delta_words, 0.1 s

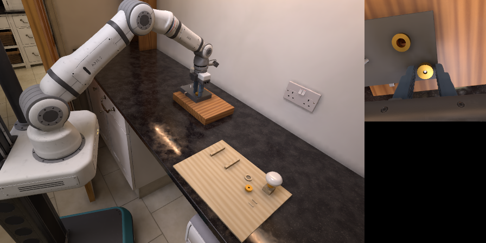R 117 542 977, 0 100 0, 55 0 -84, 31. Base. Camera 631, 4 60 80, 100 -7 0

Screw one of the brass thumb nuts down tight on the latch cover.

R up 1 ccw 29 B500500500
